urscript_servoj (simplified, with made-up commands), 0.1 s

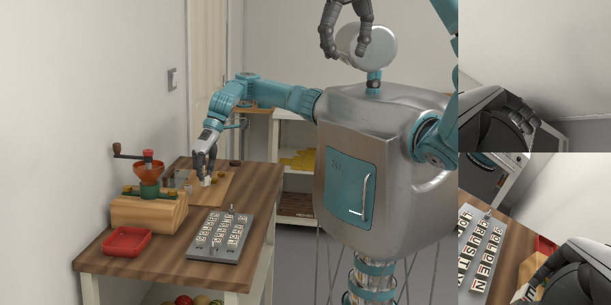R joints 123 78 -114 129 76 -53 30, 446 -275 993, 0 0 -100, 90 44 0, 9, tips 15 29 124, 15 63 125, 7 44 63. L joints 147 41 -74 69 -90 115 -150, 451 300 1406, 0 0 -100, -100 0 0, 45, tips 15 -17 124, 21 -77 125, 4 -77 125. Torso joints 278. Base. Camera 985 899 1471, -45 -84 -30, -89 47 1
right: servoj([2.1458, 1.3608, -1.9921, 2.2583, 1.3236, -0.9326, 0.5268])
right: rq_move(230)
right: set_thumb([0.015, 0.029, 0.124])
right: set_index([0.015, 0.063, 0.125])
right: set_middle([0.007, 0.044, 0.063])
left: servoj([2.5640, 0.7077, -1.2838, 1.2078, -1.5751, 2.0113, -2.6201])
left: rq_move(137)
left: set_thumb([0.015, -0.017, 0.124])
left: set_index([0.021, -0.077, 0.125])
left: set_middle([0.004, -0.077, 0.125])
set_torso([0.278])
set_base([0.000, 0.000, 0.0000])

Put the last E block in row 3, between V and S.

right: servoj([2.1245, 1.2532, -1.9859, 2.3453, 1.1211, -1.0379, 0.9503])
right: rq_move(255)
right: set_thumb([0.016, 0.042, 0.121])
right: set_index([0.017, 0.051, 0.122])
left: rq_move(136)
left: set_index([0.021, -0.076, 0.125])
set_base([0.000, 0.000, -0.0001])
